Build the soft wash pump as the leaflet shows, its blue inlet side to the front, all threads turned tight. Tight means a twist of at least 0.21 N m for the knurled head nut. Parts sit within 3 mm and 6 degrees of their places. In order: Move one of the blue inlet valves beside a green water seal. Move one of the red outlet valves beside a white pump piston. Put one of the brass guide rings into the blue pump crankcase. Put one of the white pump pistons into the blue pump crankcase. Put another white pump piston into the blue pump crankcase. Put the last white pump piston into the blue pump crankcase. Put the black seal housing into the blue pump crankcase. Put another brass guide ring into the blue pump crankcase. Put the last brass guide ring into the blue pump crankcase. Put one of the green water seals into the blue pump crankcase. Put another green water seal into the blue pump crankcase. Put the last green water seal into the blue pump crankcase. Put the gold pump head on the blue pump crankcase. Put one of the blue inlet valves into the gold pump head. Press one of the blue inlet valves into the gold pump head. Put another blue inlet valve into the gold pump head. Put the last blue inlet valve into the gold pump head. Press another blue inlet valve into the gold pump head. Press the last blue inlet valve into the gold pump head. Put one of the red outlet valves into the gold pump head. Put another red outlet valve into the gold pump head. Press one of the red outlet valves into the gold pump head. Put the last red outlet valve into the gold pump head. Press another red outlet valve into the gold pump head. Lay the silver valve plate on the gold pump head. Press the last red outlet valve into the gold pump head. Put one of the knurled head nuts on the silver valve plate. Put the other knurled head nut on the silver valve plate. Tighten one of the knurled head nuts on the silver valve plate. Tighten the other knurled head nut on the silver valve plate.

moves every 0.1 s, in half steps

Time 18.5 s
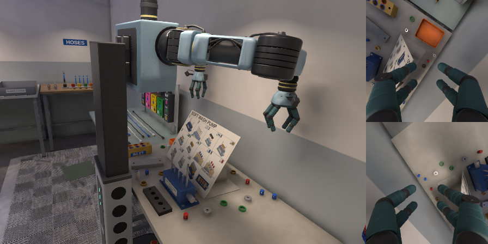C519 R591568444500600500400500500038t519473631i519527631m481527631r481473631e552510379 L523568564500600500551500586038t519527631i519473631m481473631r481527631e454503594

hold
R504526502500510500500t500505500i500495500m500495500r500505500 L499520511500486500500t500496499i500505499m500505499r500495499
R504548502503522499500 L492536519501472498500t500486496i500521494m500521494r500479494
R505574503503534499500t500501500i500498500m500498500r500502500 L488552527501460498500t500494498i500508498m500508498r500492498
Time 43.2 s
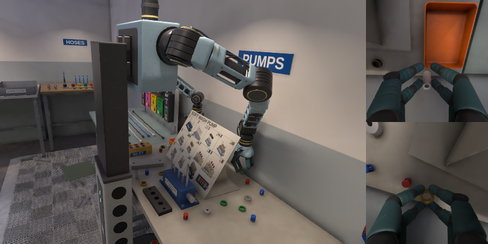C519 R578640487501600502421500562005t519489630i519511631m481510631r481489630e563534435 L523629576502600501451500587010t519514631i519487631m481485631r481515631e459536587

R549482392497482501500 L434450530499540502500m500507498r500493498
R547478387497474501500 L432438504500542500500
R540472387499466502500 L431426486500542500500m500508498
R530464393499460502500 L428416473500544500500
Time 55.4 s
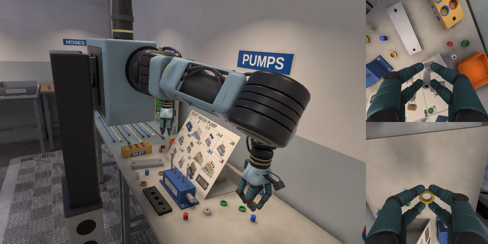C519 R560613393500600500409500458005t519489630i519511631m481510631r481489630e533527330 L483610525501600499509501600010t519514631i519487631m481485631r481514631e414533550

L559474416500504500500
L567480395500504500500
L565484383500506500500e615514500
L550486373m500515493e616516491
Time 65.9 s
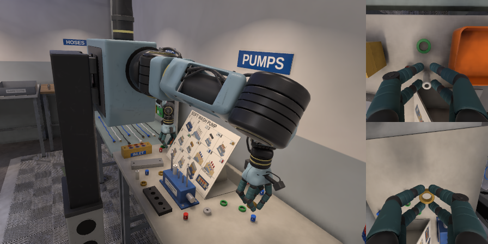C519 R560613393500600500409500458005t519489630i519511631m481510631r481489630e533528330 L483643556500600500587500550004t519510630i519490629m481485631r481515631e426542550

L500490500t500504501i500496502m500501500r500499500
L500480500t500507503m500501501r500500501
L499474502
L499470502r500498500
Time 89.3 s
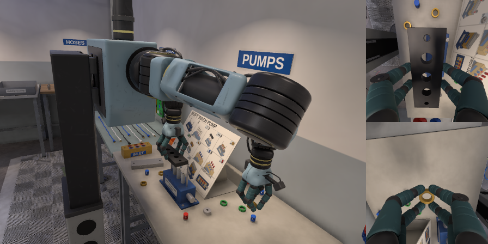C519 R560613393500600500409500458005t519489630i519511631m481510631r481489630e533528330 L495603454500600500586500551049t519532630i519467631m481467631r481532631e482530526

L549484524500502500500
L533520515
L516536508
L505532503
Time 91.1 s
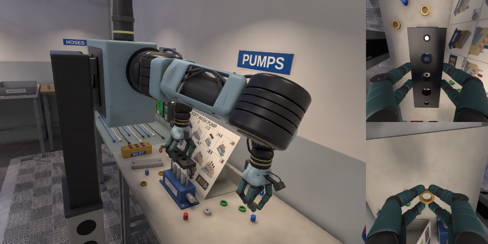C519 R560613393500600500409500458005t519489630i519511631m481510631r481489630e533528330 L502610457500600500587500550049t519532630i519467631m481467631r481532631e482532526

L497518501
L498514499
hold
hold
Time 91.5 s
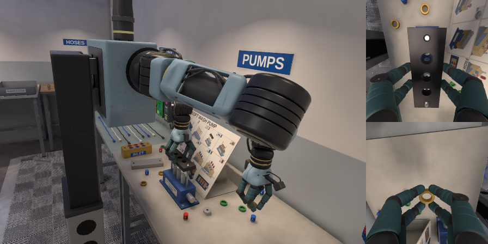C519 R560613393500600500409500458005t519489630i519511631m481510631r481489630e533528330 L502612457500600500587500550049t519532630i519467631m481467631r481532631e482534525

L499502502
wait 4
L497500501
hold
hold
L497510501
L497524501
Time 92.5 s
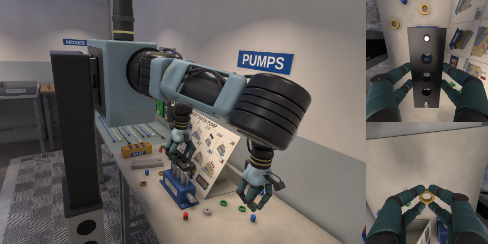C519 R560613393500600500409500458005t519489630i519511631m481510631r481489630e533528330 L502612457500600500587500550049t519532630i519467631m481467631r481532631e482534525

L497538501
L499546502
L497542501
L497534501
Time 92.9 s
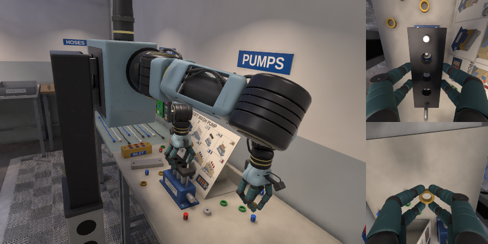C519 R560613393500600500409500458005t519489630i519511631m481510631r481489630e533528330 L502619457500600500587500550049t519532630i519467631m481467631r481532631e482537524

L497528501
L497524501
L499528502
L497534501
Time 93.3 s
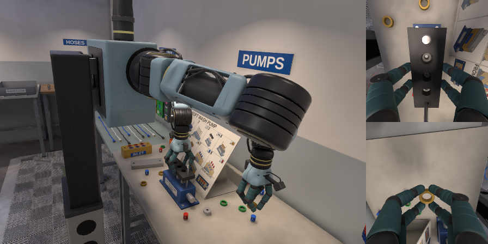C519 R560613393500600500409500458005t519489630i519511631m481510631r481489630e533528330 L502623457500600500587500550049t519532630i519467631m481467631r481532631e482540523

L497540501
L497542501
L497538501
L497530501
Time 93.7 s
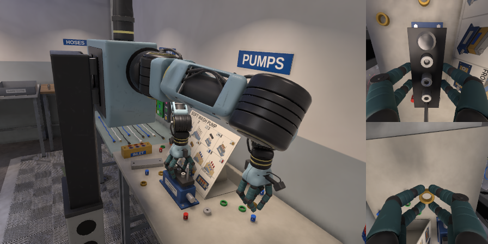C519 R560613393500600500409500458005t519489630i519511631m481510631r481489630e533528330 L502630457500600500587500550049t519532630i519467631m481467631r481532631e482544522

L497522501
L497514501
hold
L499504502
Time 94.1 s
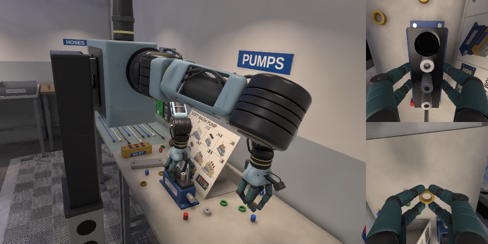C519 R560613393500600500409500458005t519489630i519511631m481510631r481489630e533528330 L502632457500600500587500550049t519532630i519467631m481467631r481532631e482545521

hold
hold
R490488515 L499504502t500484497i500529492m500529492r500472492
R481474531 Lt500494499i500510498m500510498r500490498
R464468563500498500500e522486518 L499502502t500501500i500499500m500499500r500501500
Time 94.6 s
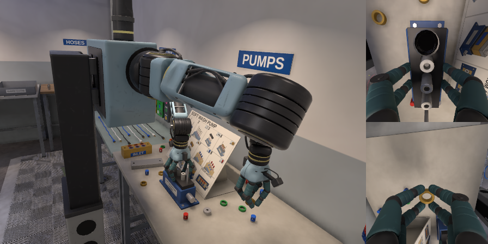C519 R558611395500600500409500458005t519489630i519511631m481510631r481489630e533528330 L502632457500600500587500550051t519533630i519466631m481466631r481533631e482545521

R448474588500496500500e544484541 L499498502t500503500i500497500m500497500r500503500
R435480608 L493486510t500505500i500495500m500495500r500505500
R429486616500496500500 L484472521t500507500i500494500m500494500r500507500
R425490619 L468462547e475442555
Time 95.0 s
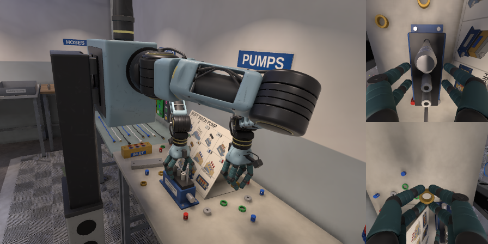C519 R548607413500600500410500456005t519489630i519511631m481510631r481489630e543527340 L501629459500600500587500550062t519539630i519461631m481461631r481539631e481544523

R423492620500496500500 L452462572t500503500i500498500m500498500r500503500
R421492619 L440466591t500501501
R419494618500496500500 L433470600t500493501i500506500m500506500r500494500
R415496616 L429474603t500487500i500512500m500512500r500488500
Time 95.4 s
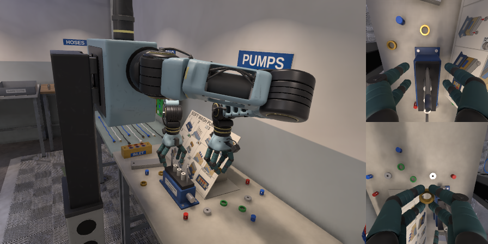C519 R536606432500600499411500454005t519489630i519511631m481510631r481489630e553528360 L492623474501600500587500550060t519538631i519462631m481462631r481538631e472536535

R413498612502496501500e525494636 L428476605t500488500i500512500m500512500r500488500
R407502607e514498635 L428476605t500488500i500512500m500512500r500488500e349464578
R402506599502496501500e502502632 L430476601t500489500i500512500m500512500r500488500e323482569
R391520580502496501500e491514622 L435482597t500499500i500503500m500503500r500497500e318492548
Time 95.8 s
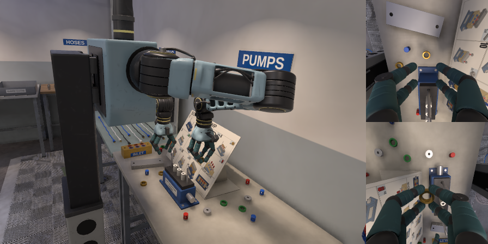C519 R521606449500600499412499452005t519489630i519511631m481510631r481489630e556530384 L481619491501600499587500550030t519523631i519476631m481476631r481524631e450532548

R387532562 L441492584t500498499i500504499m500504499r500496499e336492528
R397552540503496499500 L456506565t500499500i500501500m500501500r500499500e376494511
R417568524 L471518541t500496499i500504499m500504499r500496499e419496502
R447570510502498501500 L487518520t500497500m500503500
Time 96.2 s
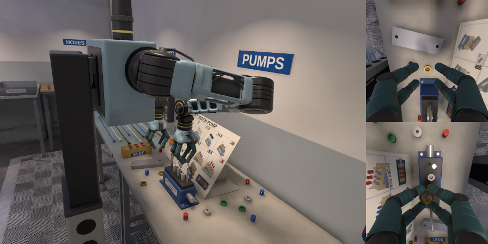C519 R504614456501600499413500450005t519489630i519511631m481510631r481489630e552537401 L473619502500600499587500550027t519521630i519478631m481478630r481522630e428533552

R471562503 Lt500497500i500504500m500503500r500497500
R488540501 Lt500499500i500502500r500498500
L499504497t500499501i500502501r500499501
Lt500499500i500502500m500502500r500498500
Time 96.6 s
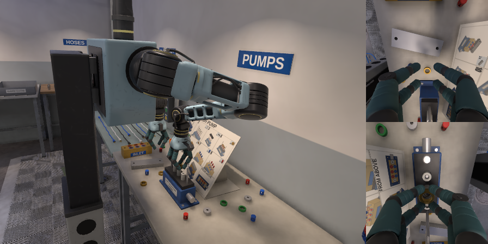C519 R502620457500600500413500450005t519489630i519511631m481510631r481489630e550542404 L473620502500600500587500550022t519519631i519481631m481480631r481520631e427533551

Lt500501500i500499500m500499500r500501500
R499504497 Lt500499500i500500501m500500501r500500501
Lt500500501
hold
Lm500501500r500499500
R501502498 L503502495
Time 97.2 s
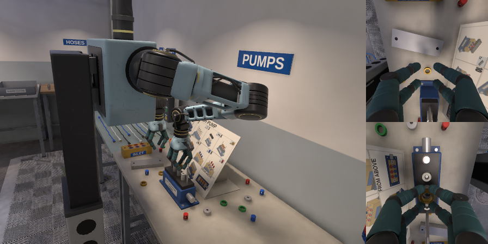C519 R502620457500600500413500450005t519489630i519511631m481510631r481489630e550542404 L473620502500600500587500550022t519519632i519481632m481480631r481519632e427534551

Lt500500499i500500499
L503502495
R501502498
hold
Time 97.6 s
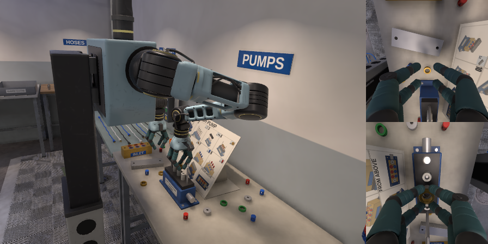C519 R502620457500600500413500450005t519489630i519511631m481510631r481489630e550542404 L473620502500600500587500550022t519519631i519481631m481481631r481519631e427534551

hold
R498504499
hold
R496508498
R496510498
R499512497
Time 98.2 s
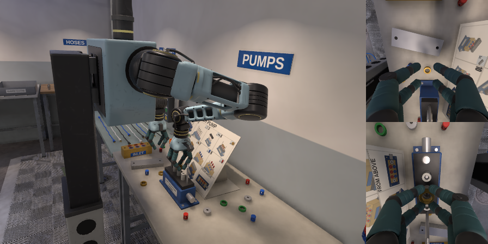C519 R502621457500600500413500450005t519489630i519511631m481510631r481489630e550542404 L473620502500600500587500550022t519519631i519481631m481481631r481519631e427534551

R499514497
R501518498
R498522499
R498528499
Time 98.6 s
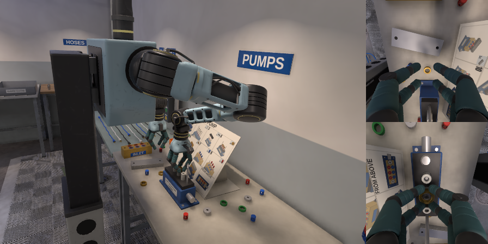C519 R502624457500600500413500450005t519489630i519511631m481510631r481489630e549544404 L473620502500600500587500550022t519519631i519481631m481481631r481519631e427534551

R498530499
R501528498
R501524498
hold
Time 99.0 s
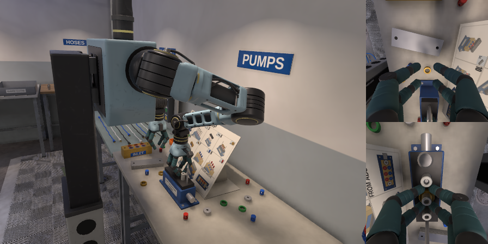C519 R502628457500600500413500450005t519489630i519511631m481510631r481489630e548546405 L473620502500600500587500550022t519519631i519481631m481481631r481519631e427534551

R498510499
R500506500
hold
hold
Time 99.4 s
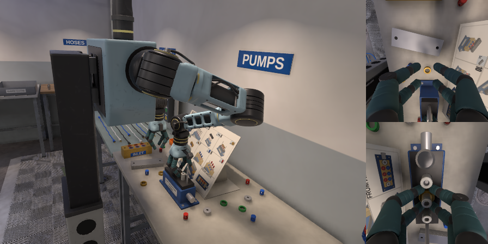C519 R502629457500600500413500450005t519489630i519511631m481510631r481489630e548546405 L473620502500600500587500550022t519519631i519481631m481481631r481519631e427534551

hold
Rt500501500i500500499m500500499 L497500485500506500500
R499502497t500497500i500503500m500503500r500497500 L493498471500514500500
Rt500493500i500507500m500507500r500493500 L488508455500526500500
R499496497t500492501i500508501m500508501r500492501 L485522444500536500500
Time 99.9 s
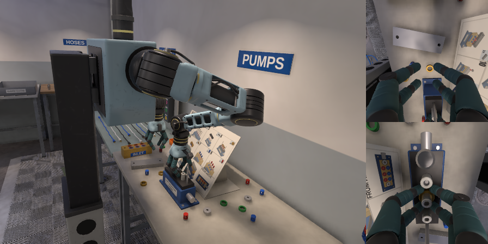C519 R502629457500600500413500450010t519486630i519513631m481513631r481487630e548546405 L472620499500600500590500544022t519519631i519481631m481481631r481519631e429534551

R503478499 L483536439500542500500
R510456498 L482542436500544500500
R533434502 L482546436500544500500
R560420503 L482546436500544500500
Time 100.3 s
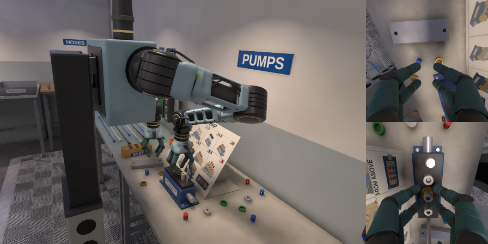C519 R504623457500600500413500450022t519481631i519519631m481519631r481481631e550543403 L469626489500600500598500521022t519519631i519481631m481481631r481519631e439541549

R590428496 L482544436500544500500e560526480
R610444486e531428428 L482542436500544500500e562524477
R616466462 L480540435500544500500e560526473
R614484439 L481540433500544500500e560526469
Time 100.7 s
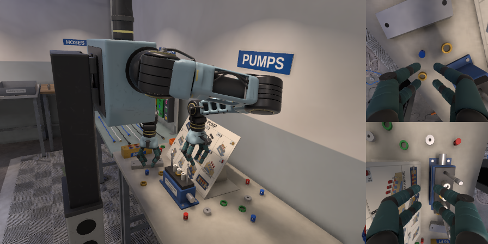C519 R520612455500600500413500450022t519481631i519519631m481519631r481481631e555534393 L467633479500600500600500495022t519519631i519481631m481481631r481519631e450548544

R605500418 L479538432498544499500e557526465
R598510405 L480538435498544499500
R590518396 L485538451498534499500
R584522393 L490538468500524500500
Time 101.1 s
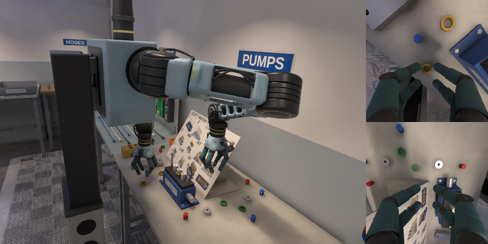C519 R537612441499600500413500450022t519481631i519519631m481519631r481481631e556531373 L464639468500600500596500471022t519519631i519481631m481481631r481519631e459555537

R576526400 L494530486500514500500
R566530411 L497518494
R547536432
R530536457
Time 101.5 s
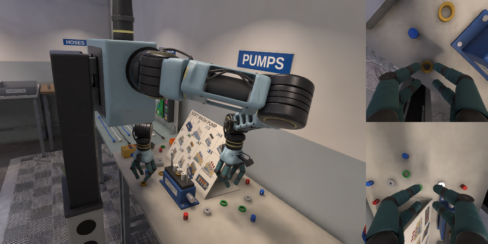C519 R549617425499600500413500450022t519481631i519519631m481519631r481481631e552531358 L463642467500600500594500466022t519519631i519481631m481481631r481519631e460557534

R514528478
hold
hold
hold
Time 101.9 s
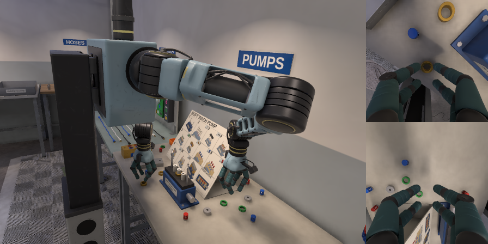C519 R551620422500600500413500450022t519481631i519519631m481519631r481481631e551531356 L463642467500600500594500465022t519519631i519481631m481481631r481519631e460557534

hold
hold
L498504499
R498502504 L497504501
hold
L497504501
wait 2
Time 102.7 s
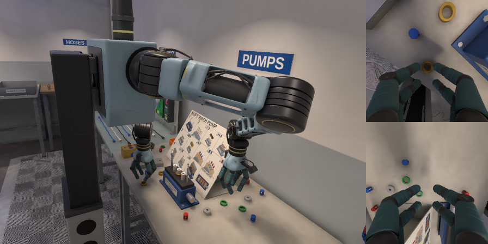C519 R551620423500600500413500450022t519481631i519519631m481519631r481481631e551532356 L463642467500600500594500465022t519519631i519481631m481481631r481519631e460557535

L498520499
L500534500
L500546500
L500548500
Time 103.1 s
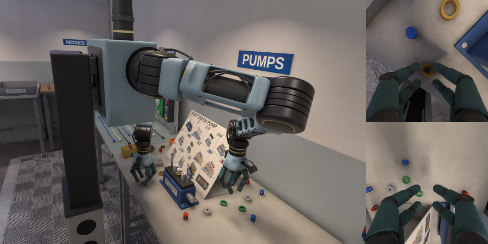C519 R551620423500600500413500450022t519481631i519519631m481519631r481481631e551532356 L463647467500600500594500465022t519519631i519481631m481481631r481519631e460559534

L500538500
L498526499t500496501i500504501m500505500r500494500
L498516499
Lt500495500i500505500m500505500r500494500
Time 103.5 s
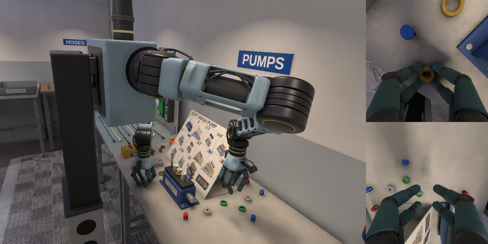C519 R551620423500600500413500450022t519481631i519519631m481519631r481481631e551531356 L463650467500600500594500465017t519517632i519483632m481484631r481515631e459561532

R499502502 Lt500494500i500506500m500505500r500495500
Lt500496499i500505499m500504499r500496499
Lt500497499i500504499m500504499r500496499
Lt500498499i500504499m500504499r500496499
L497504501
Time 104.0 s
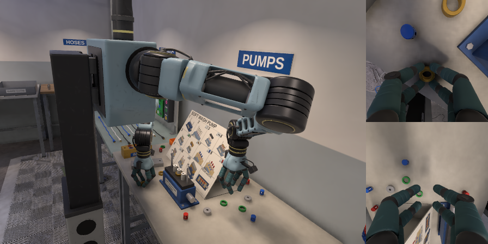C519 R551620423500600500413500450022t519481631i519519631m481519631r481481631e551532357 L463650467500600500594500466007t519512630i519488631m481489631r481511631e459561532

L497496501
L498486499
L498474499e508468518
L500466500
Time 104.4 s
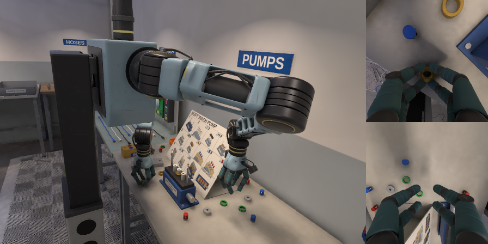C519 R551620423500600500413500450022t519481631i519519631m481519631r481481631e551532357 L463648467500600500594500466006t519512630i519489631m481490631r481510631e459560533

L500464500
L498474499
hold
hold
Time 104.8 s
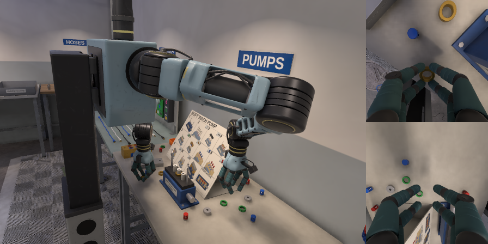C519 R551620423500600500413500450022t519481631i519519631m481519631r481481631e551532356 L463643467500600500594500466006t519512630i519489631m481490631r481510631e460557534

hold
hold
L506486497500504500500
L516464495500510500500
L538442488500522500500
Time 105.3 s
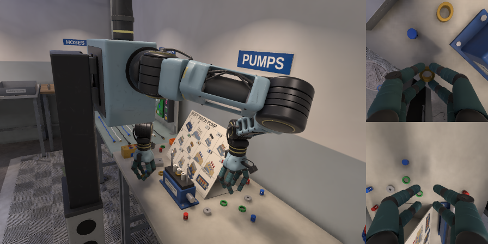C519 R551620423500600500413500450022t519481631i519519631m481519631r481481631e551532356 L464640466500600500593500464006t519512630i519489631m481490631r481510631e461556535

L556428485500532500500
L573422478500538500500
L583422472500542500500e567418486
L590426467500544500500
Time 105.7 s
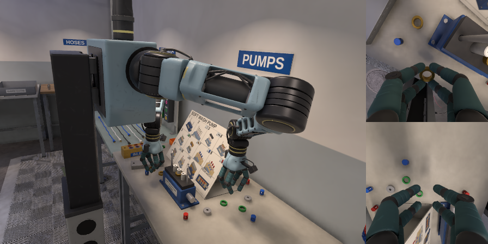C519 R551620423500600500413500450022t519481631i519519631m481519631r481481631e551532357 L475628463500600500584500446006t519512630i519489631m481490631r481510631e469548533

L595432462500544500500
L598442457500544500500
L601450452500544500500
L603460448498544499500
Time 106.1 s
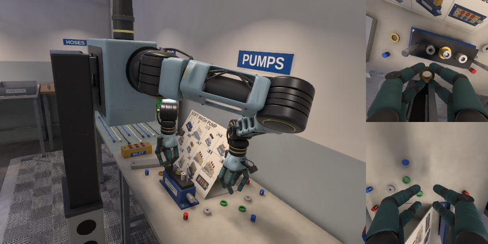C519 R551620423500600500413500450022t519481631i519519631m481519631r481481631e551531357 L491617457499600501568501426006t519512630i519489631m481490631r481510631e480539527

L600470449498542499500
L578496460498532499500
L554522472498520499500
L528540486499510497500
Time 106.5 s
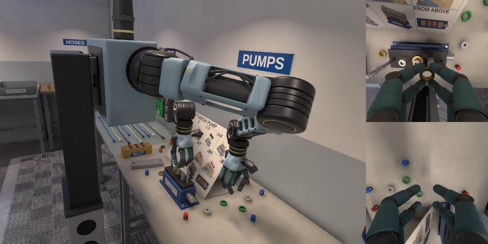C519 R551620423500600500413500450022t519481631i519519631m481519631r481481631e551531357 L505615450499600500552501414006t519512630i519489631m481490631r481510631e486537518

L512544495
L503534499
hold
hold
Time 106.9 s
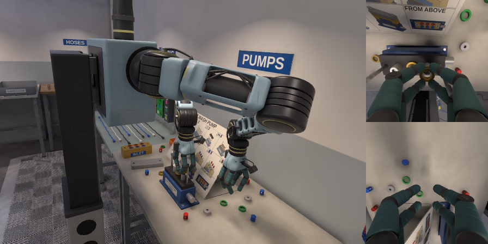C519 R551620423500600500413500450022t519481631i519519631m481519631r481481631e551531357 L507620449500600500550500413006t519512630i519489631m481490631r481510631e486540516

hold
hold
L496504500
hold
L496508500
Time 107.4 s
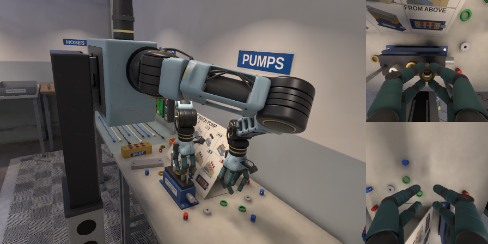C519 R551620423500600500413500450022t519481631i519519631m481519631r481481631e551531357 L507621449500600500550500413006t519512630i519489631m481490631r481510631e486540516

L498510499
L498514499
L498514499
L497518501
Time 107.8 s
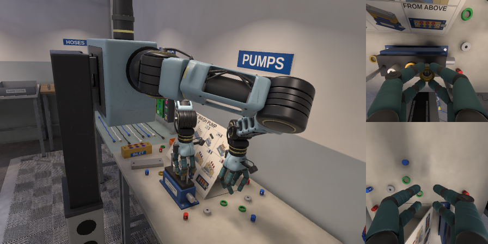C519 R551620423500600500413500450022t519481631i519519631m481519631r481481631e551531357 L507622449500600500550500413006t519512630i519489631m481490631r481510631e486541516

L497522501
L497526501
L499528502
L500528500
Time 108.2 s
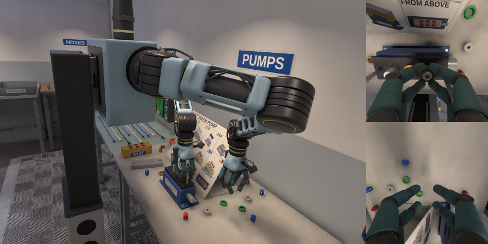C519 R551620423500600500413500450022t519481631i519519631m481519631r481481631e551531357 L506626449500600500550500413006t519512630i519489631m481490631r481510631e486543515

L498524499
L498518499
hold
hold
